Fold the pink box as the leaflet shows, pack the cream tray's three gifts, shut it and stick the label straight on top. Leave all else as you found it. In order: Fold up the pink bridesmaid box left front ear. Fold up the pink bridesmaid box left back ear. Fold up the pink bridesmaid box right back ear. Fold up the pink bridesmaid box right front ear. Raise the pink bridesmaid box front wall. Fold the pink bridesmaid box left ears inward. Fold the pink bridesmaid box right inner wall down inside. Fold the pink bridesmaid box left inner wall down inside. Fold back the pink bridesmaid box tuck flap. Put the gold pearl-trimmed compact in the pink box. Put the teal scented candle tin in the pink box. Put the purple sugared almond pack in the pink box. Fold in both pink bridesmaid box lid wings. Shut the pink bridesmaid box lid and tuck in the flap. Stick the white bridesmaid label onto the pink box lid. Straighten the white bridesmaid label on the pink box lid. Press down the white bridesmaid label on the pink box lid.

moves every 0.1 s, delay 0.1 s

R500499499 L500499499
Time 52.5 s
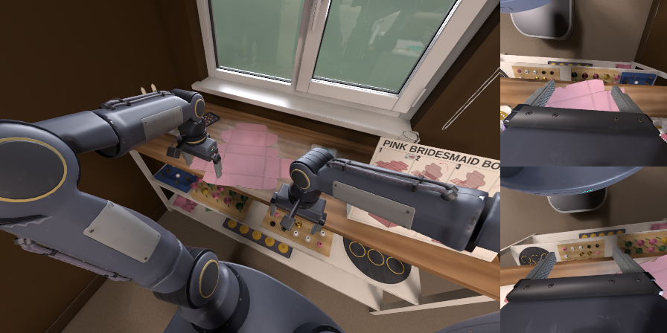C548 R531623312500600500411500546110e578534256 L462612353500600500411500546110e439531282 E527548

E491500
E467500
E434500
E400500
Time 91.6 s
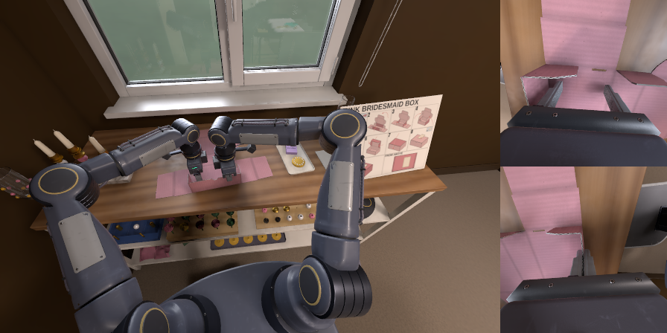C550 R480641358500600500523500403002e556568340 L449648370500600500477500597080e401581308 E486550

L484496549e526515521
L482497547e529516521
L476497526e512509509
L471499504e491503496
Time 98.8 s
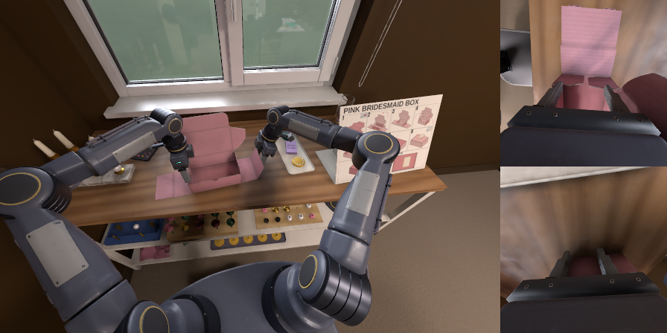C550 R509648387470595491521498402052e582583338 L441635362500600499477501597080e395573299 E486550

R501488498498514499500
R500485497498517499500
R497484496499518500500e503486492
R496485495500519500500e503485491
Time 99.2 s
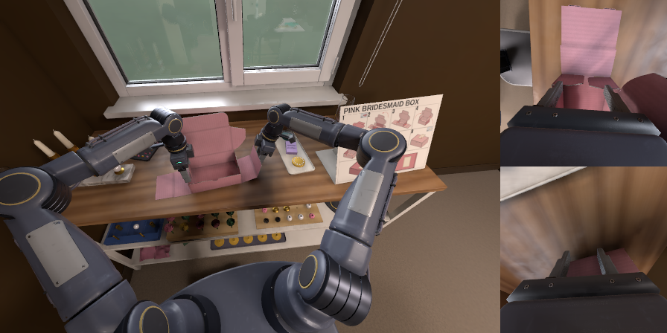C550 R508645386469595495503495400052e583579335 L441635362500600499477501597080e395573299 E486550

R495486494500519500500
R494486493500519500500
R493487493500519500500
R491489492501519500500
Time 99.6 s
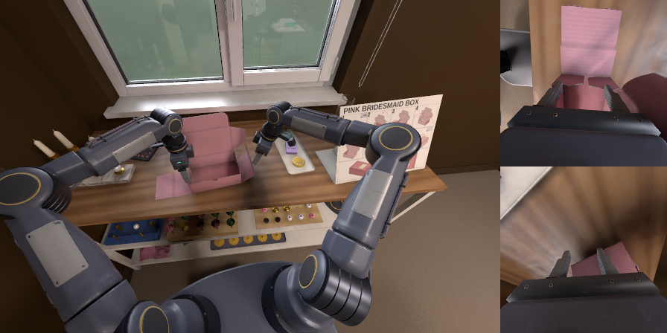C550 R506638384469595504472496404052e584572331 L441635362500600499477501597080e395573299 E486550

R490491492501519501500
R490493492500518502500
R490495491499518504500e497489493
R489497492500518504500e498490493
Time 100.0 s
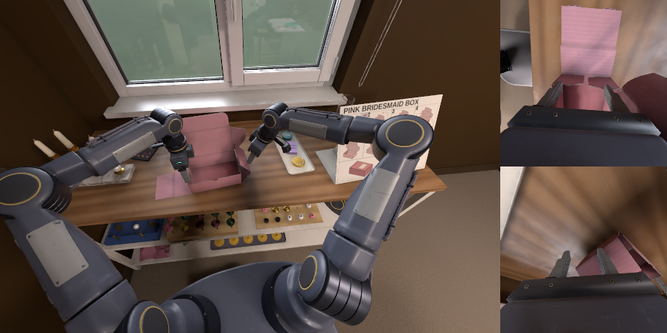C550 R503635381470594514448495415052e582564327 L441635362500600499477501597080e395573299 E486550

R490498492500518504500
R490497493500518505500
R491497493499518506500
R492498493499518506500
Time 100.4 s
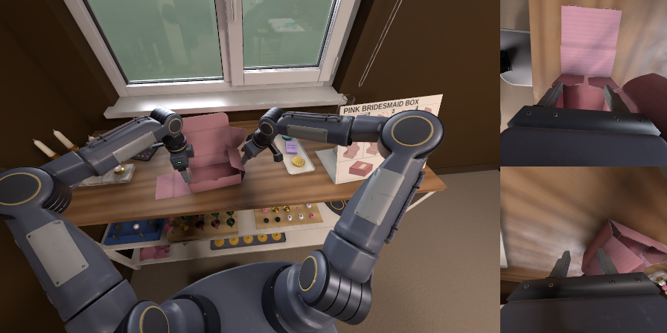C550 R498634378468592522427491432052e580558324 L441635362500600499477501597080e395573299 E486550

R490498492499517506500
R488499492499517506500
R484500493499518507500
R479501496500517508500
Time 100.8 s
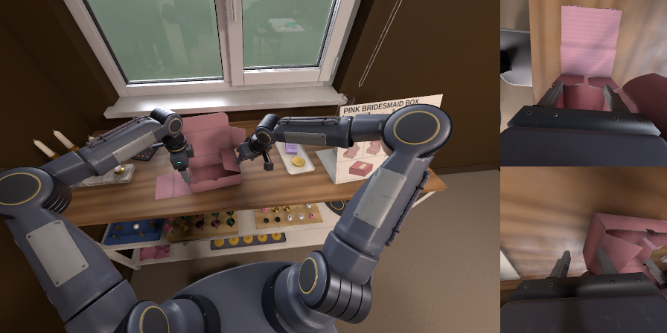C550 R495633375467590528415484450051e577553320 L441635362500600499477501597080e395573299 E486550

R477502500501515507500
R477504506504511505500e479497507
R480506510508507502496e477498508
R487511514512505496500e471497509
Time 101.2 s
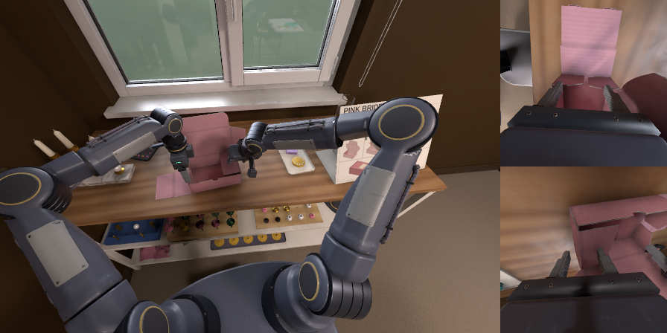C550 R486634375465586537408476468052e569550321 L441635362500600499477501597080e395573299 E486550

R493515517514505491485
R499517519514506489500
R503516517513505490476
R506513512509503493500
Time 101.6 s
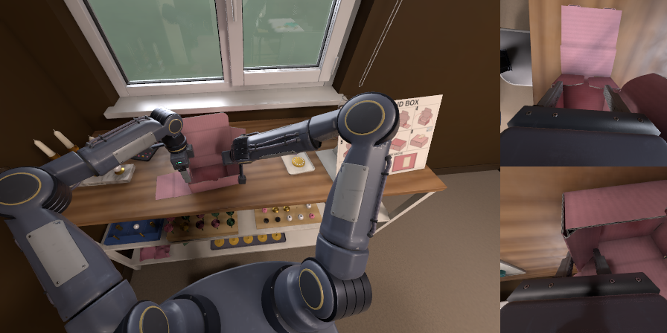C550 R483641383479580557404494473030e557549325 L441635362500600499477501597080e395573299 E486550

R506511507505502497490
R506508504502501499490
R504506502
R503503501
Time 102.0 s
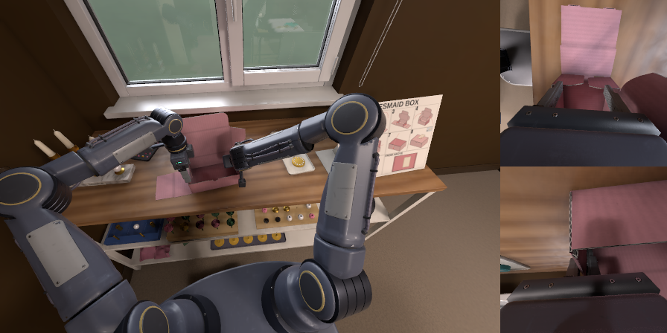C550 R485645386483576562403500474011e552551327 L441635362500600499477501597080e395573299 E486550

hold
R502500500500501500495
hold
hold
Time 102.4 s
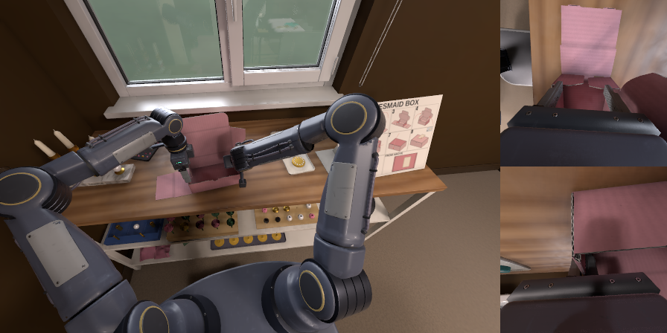C550 R485645386483576562403500475006e552552328 L441635362501600499477501597080e395573299 E486550

R501500500500500500500
hold
hold
R501503500500500500509
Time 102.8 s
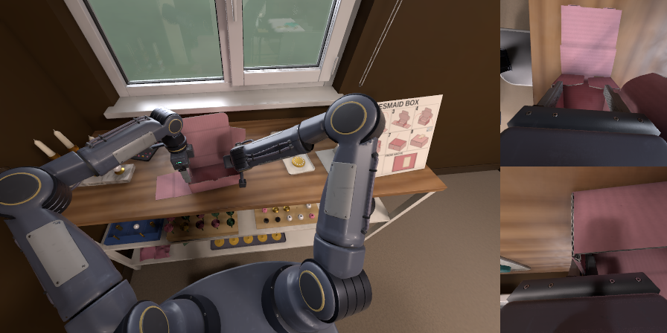C550 R485645386484576562403500475006e552552328 L441635362501600499477501597080e395573299 E486550

R501506500
R501509500
R502512500
R502513500499501500509
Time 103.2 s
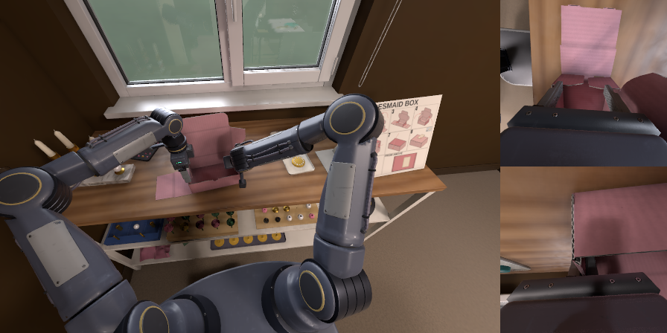C550 R485646386483576563403500474006e552552328 L441636363501600499477501597080e395573300 E486550

R502513500
R501511500
R501509501502500500509
hold
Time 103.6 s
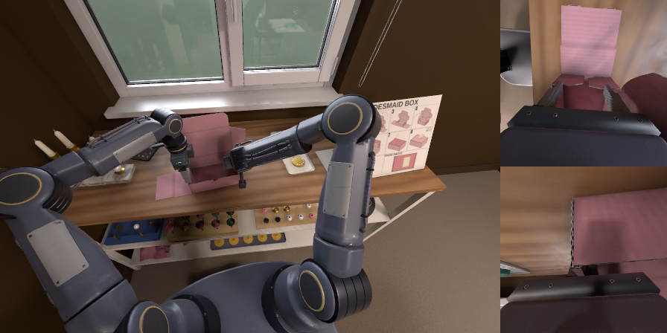C550 R485648386484578561403500475007e551553329 L441636363501600499477501597080e395573300 E486550

hold
hold
L491499497501498500486
L481489496501496500476
L465489496502494501500
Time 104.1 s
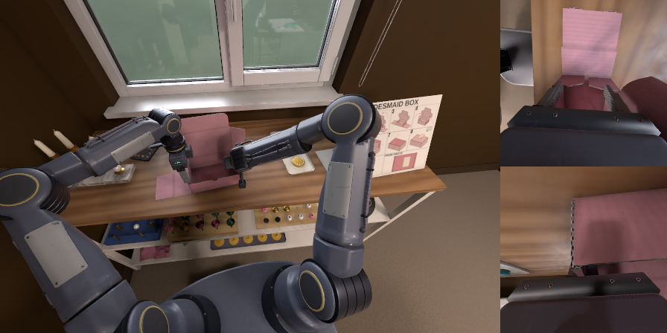C550 R485648386484578560403500475007e551553329 L439635362501600499475501597080e395573299 E486550

L454497495501494501472e481499479
L449508494500495500500
L450513495500495500500
L451516495500495500500
